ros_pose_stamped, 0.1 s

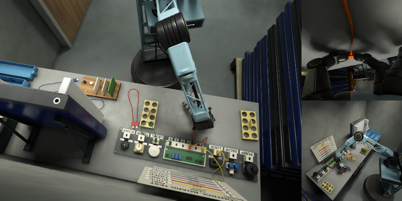R 684 152 8, -41 31 -85, -73 -67 11, 13, tips 0 -21 157, 30 128 153, 0 16 159, -30 125 156. Base. Camera 993 -209 1140, -36 3 -93, 15 99 -3
pose: {position: {x: 0.6838, y: 0.1519, z: 0.0082}, orientation: {x: -0.875, y: 0.402, z: 0.263, w: 0.057}}
gripper: {position: 0.0134}
thumb: {thumb_x: 0.0000, thumb_y: -0.0211, thumb_z: 0.1571}
index: {index_x: 0.0303, index_y: 0.1280, index_z: 0.1533}
middle: {middle_x: 0.0000, middle_y: 0.0155, middle_z: 0.1593}
ring: {ring_x: -0.0303, ring_y: 0.1250, ring_z: 0.1560}
base: {forward: 0.0000, left: 0.0000, turn_left: 0.000}

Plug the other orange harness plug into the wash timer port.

pose: {position: {x: 0.6836, y: 0.1521, z: 0.0064}, orientation: {x: -0.875, y: 0.402, z: 0.264, w: 0.058}}
gripper: {position: 0.0000}
thumb: {thumb_x: 0.0000, thumb_y: -0.0035, thumb_z: 0.1464}
index: {index_x: 0.0303, index_y: 0.1260, index_z: 0.1552}
middle: {middle_x: 0.0000, middle_y: -0.0127, middle_z: 0.1413}
ring: {ring_x: -0.0303, ring_y: 0.1259, ring_z: 0.1551}
